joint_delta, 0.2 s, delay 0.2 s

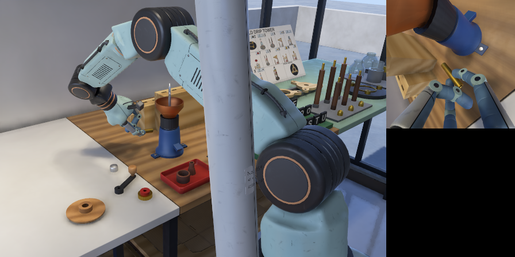R joints -9 46 69 -47 70 -57, 591 -71 71, 0 -67 -74, 2 74 -67, 21, tips 0 28 102, 11 5 147, -13 6 148. Torso joints 190. Base. Camera -306 468 552, 69 -59 -42, -64 -77 3

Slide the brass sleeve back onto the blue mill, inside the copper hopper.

R499498499501503498484t500500500i493500497m508498496
